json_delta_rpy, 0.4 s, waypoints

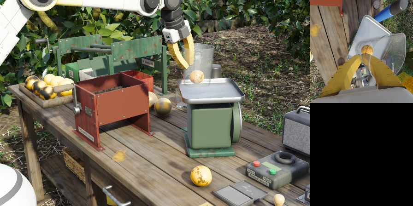R 54 -796 1183, 2 -35 -94, 6 -93 35, 2. Camera -1036 99 1545, 78 -53 -34, -57 -82 -3

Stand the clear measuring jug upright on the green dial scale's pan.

{"arm": {"position": {"x": 2.7, "y": -50.9, "z": -0.3}, "rotation": {"roll": -1.0, "pitch": -0.1, "yaw": 0.0}, "grip": 0.00}}
